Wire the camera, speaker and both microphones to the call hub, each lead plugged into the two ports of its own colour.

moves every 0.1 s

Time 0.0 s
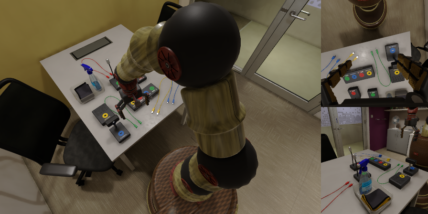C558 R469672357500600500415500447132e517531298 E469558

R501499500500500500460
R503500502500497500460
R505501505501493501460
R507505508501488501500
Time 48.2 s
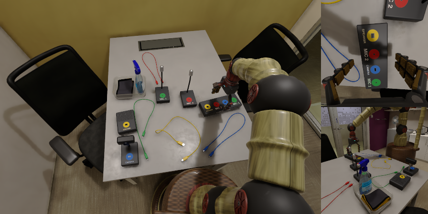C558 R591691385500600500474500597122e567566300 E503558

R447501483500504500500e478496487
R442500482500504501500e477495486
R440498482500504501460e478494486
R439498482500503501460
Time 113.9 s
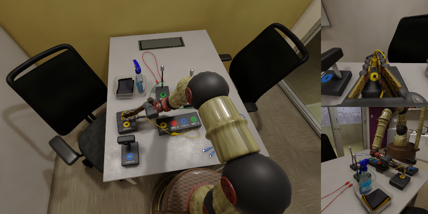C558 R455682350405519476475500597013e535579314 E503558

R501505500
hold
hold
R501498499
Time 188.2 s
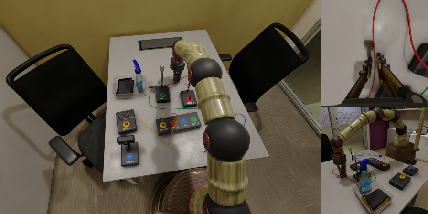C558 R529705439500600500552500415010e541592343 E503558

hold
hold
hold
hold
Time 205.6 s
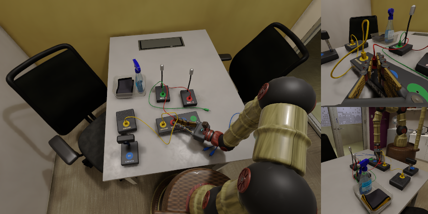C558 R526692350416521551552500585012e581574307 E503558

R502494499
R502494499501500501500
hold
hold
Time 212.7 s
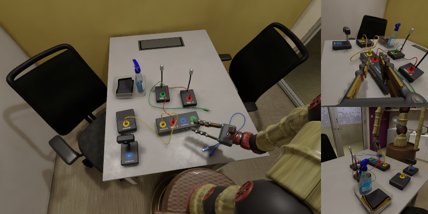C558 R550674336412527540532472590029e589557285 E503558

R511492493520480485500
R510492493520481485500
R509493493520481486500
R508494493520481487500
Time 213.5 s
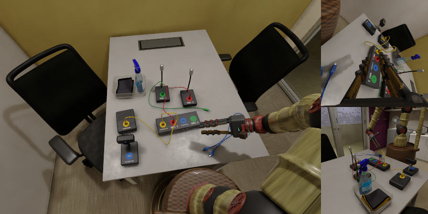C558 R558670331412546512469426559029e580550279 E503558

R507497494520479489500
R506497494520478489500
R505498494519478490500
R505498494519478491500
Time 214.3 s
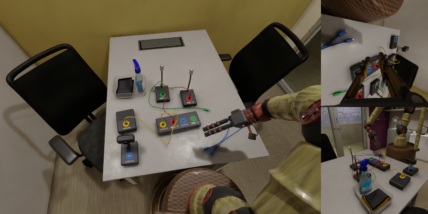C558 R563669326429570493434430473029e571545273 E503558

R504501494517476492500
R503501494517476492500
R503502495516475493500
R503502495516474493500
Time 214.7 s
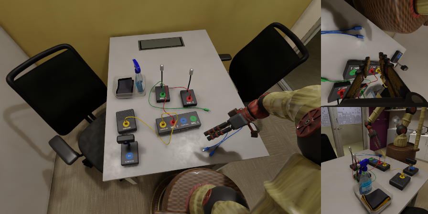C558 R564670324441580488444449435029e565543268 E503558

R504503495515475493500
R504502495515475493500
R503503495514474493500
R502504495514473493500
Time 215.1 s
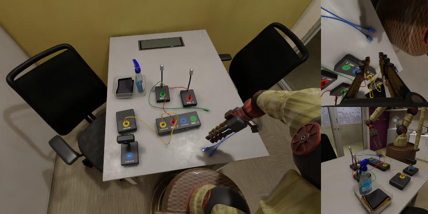C558 R566672322455588487471471409029e560542263 E503558

R502505495513473493500
R503505495512473493500
R503506494512473492500
R504508494511473493500
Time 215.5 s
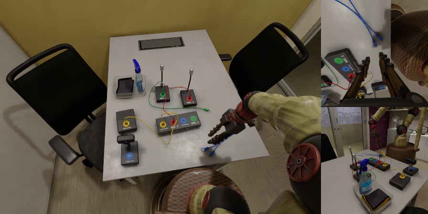C558 R567675321470595489508491401029e556542256 E503558

R504512493509476494500
R506517494508480494500
R506521494505488496500
R505523494
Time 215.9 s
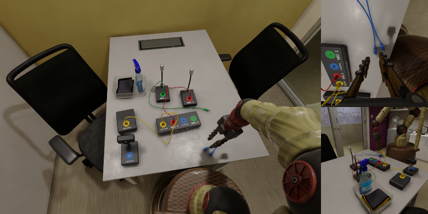C558 R569681319480598492535500406029e555544253 E503558

R503518496
R501511498
R501504499
hold
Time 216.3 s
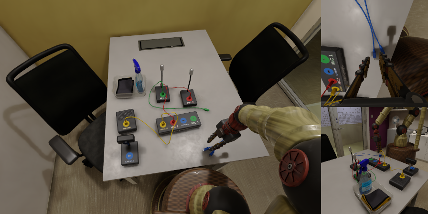C558 R570689318481598492536500407029e556545257 E503558

hold
hold
R498503498500499500500
R495508497
R490512496500498500500
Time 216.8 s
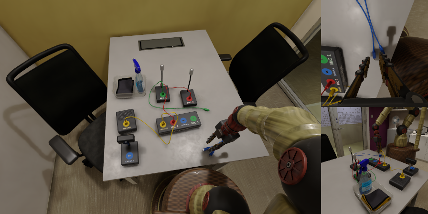C558 R569691317481598492537499407029e556546258 E503558

R488514495501497500500
R491518496
R497520498500499501500
R500516500
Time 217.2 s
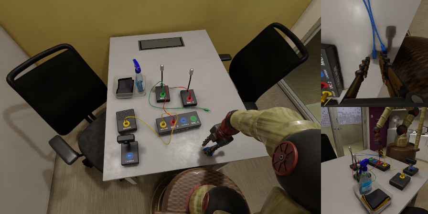C558 R566699316481598491540500408029e558549262 E503558

R500511499
R501505499
R501502499
R504500500
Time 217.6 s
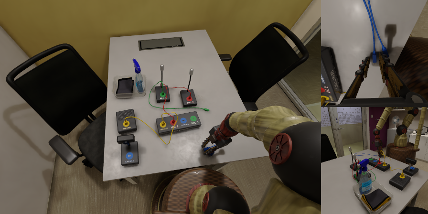C558 R565702316481598491540500408029e558550264 E503558

R508500502
R510499503
R510499503
R506500502
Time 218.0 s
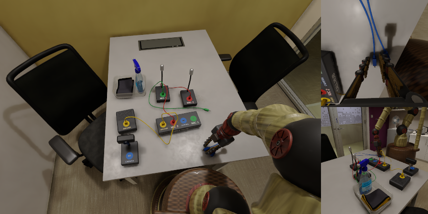C558 R568702317480598491540500408029e560551266 E503558

R502501501
hold
hold
R501501500501500500471
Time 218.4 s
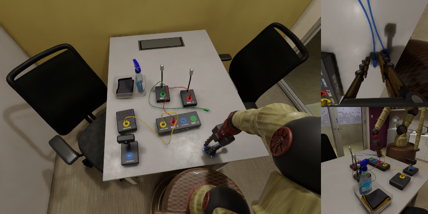C558 R569703318481598491540499408029e560551267 E503558

hold
hold
hold
R500501500501499500500
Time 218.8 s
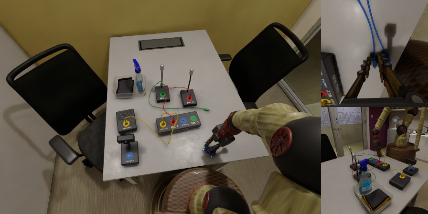C558 R570703318481598491540499408018e560551267 E503558

hold
hold
hold
hold
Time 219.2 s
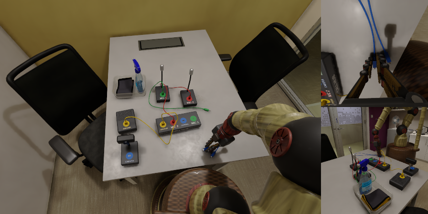C558 R570703318481598491540500408011e560551267 E503558

hold
hold
hold
R500489499
R499477499
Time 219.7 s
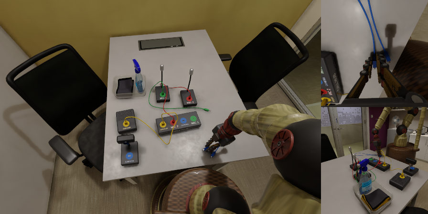C558 R569700317481598492540500408011e559550265 E503558

R498462501499502500500
R496454502497505501500
R495454505494514503500
R494461506490523505500
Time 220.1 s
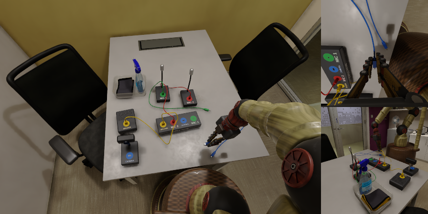C558 R568682320478597490526496404011e556544257 E503558

R494471507487527506500
R494478508486528505500
R494483507485528505500
R494485507485528504500
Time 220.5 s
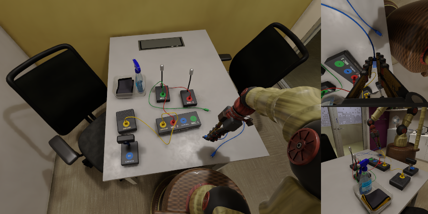C558 R565674322465592481487476404011e558541262 E503558

R493487508484528504500
R492488509484527504500
R493489509483526503500
R492491509483525503500
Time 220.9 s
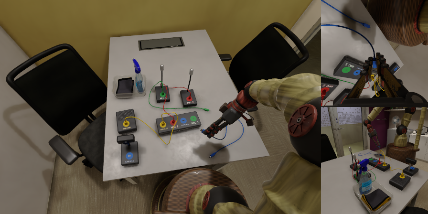C558 R562669326454586476457455421011e562541270 E503558

R491492510482525503500
R491492511481525503500
R491493511481524502500
R490494512480524502500
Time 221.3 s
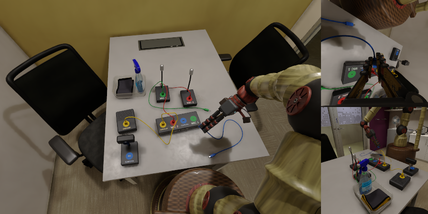C558 R557666332441576472435435462011e566543279 E503558

R489496512479523503500
R490497512479522503500
R490497512478522502500
R490498512477521502500
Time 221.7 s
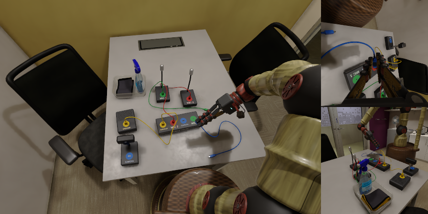C558 R552665337429564471432428508011e571547288 E503558

R489499512477520503500
R490500512477520503500
R490501512476519502500
R490501511475518502500
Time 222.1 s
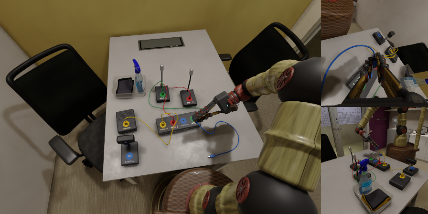C558 R548666343419551471442436551011e575552298 E503558

R491502511474517503500
R491503511474517503500
R492505511473516504500
R492505510473514504500
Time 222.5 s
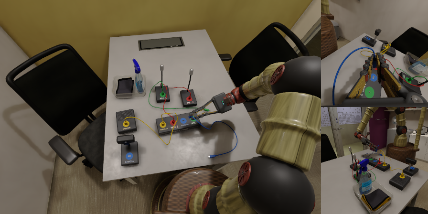C558 R545668348410536474461462584011e580559307 E503558

R492506510472513504500
R491508511473512504500
R490514513477510503500
R490519514482508503500
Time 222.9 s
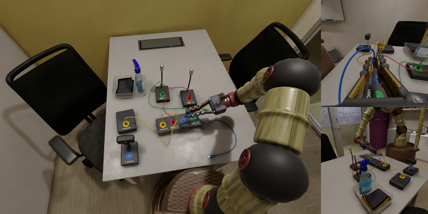C558 R541672353405523477474491596011e583569316 E503558

R493523511490504502500
R497524506497502500500
R499518502
R500511499
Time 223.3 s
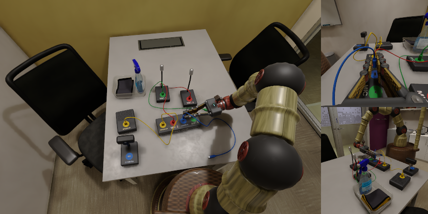C558 R539683356404519479478500598011e585578322 E503558

hold
R500500499500500500500
hold
R499499499
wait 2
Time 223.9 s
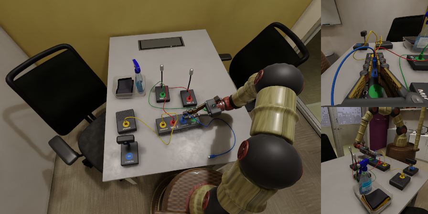C558 R539684356404520479478500598011e586579323 E503558

hold
hold
R499499499
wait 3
R502503500
R503508500500499500500
R502510500
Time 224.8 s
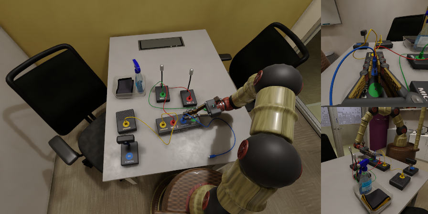C558 R540686356404519478478500598011e586581324 E503558

R500508500
R499505499
R499503498
R498502498
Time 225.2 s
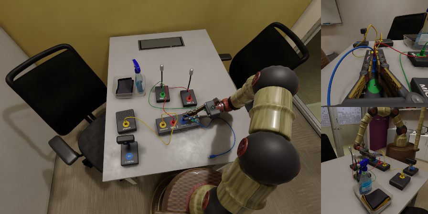C558 R540689356404519478478500597011e587583325 E503558

R498502499
R499505499
R500507499
R500506499
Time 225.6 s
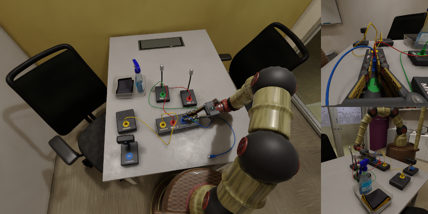C558 R540690356404519478477500597011e587585327 E503558

hold
R499502499
hold
hold
R499505499501500498500
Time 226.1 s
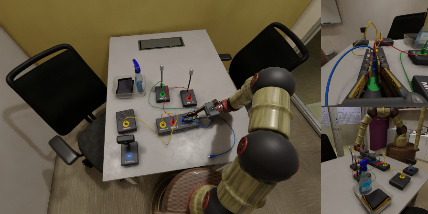C558 R540691356404519478477500597011e587586327 E503558

R499508499501500496500
R499509499
hold
hold
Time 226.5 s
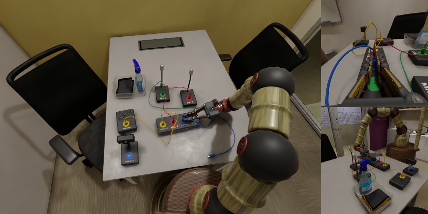C558 R540691357405520478477499597011e587586328 E503558

hold
R499504499500501498500
R500500499
R500497500499501499500
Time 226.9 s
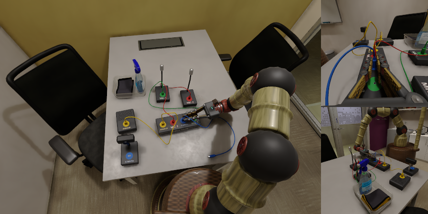C558 R540691357404519478477500597011e587585327 E503558

R500496500
hold
hold
R500496499501500501517
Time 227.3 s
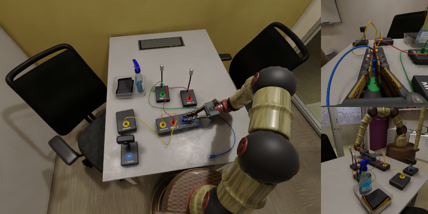C558 R540691356404520478478501598011e587584326 E503558

hold
hold
hold
R500499499
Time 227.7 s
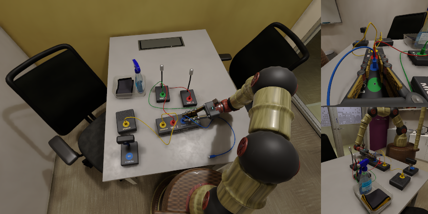C558 R540690356404519478478500597025e587584326 E503558

hold
hold
hold
R507497500
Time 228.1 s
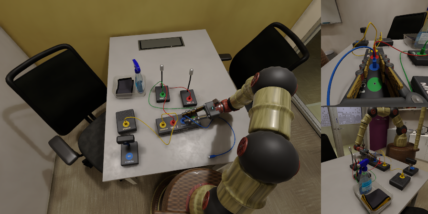C558 R540691356404519478478500597028e587585326 E503558

R514494502
R521486504
R523476504502499499500
R523464503510497498500
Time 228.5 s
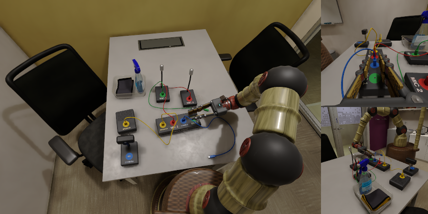C558 R549683358405521478477497597028e590582323 E503558

R520459500518495496500
R515465496524493496500
R510475494527490495500
R507482492527488495500
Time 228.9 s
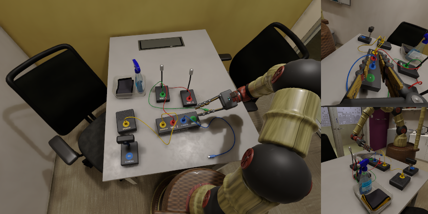C558 R556670357409535478465465587028e588567314 E503558

R506485491527488495500
R505487489526487496500
R505488486526486496500
R505490485526485495500
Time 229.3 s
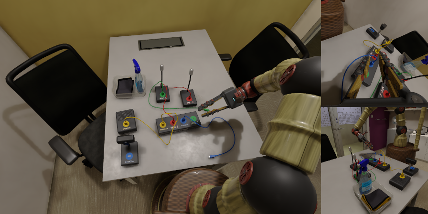C558 R558665352416550478448438559028e583557304 E503558

R505491484525484495500
R506492482524483495500
R506494481523482495500
R506495480523481495500
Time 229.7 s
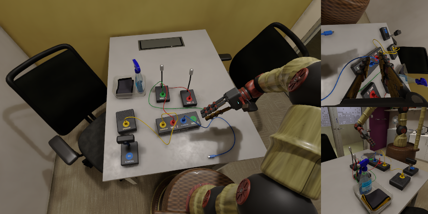C558 R561663345426563478433428519028e577549293 E503558

R505497479523481496500
R506498477522480496500
R507499477521479495500
R507500478520478494500
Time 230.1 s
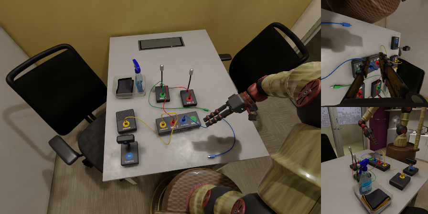C558 R564663336436575481430434475028e571543281 E503558

R506502477519478495500
R507503477519477495500
R508503477518477495500
R507504478517476494500
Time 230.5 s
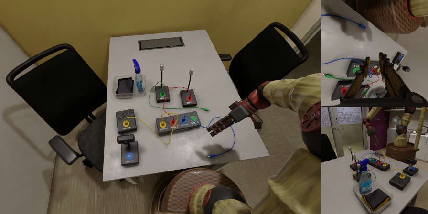C558 R567665326448584484441451436028e565539269 E503558

R507506478517475494500
R507507479516475494500
R508508480515475494500
R508509481514474494500
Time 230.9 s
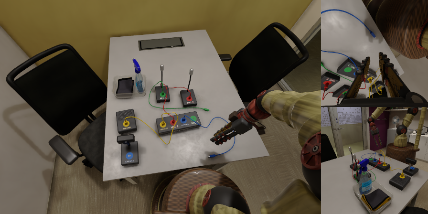C558 R570668319460591488463472412028e558538258 E503558

R508511482513474493500
R508513482512474493500
R508516483512474493500
R509521484510476494500
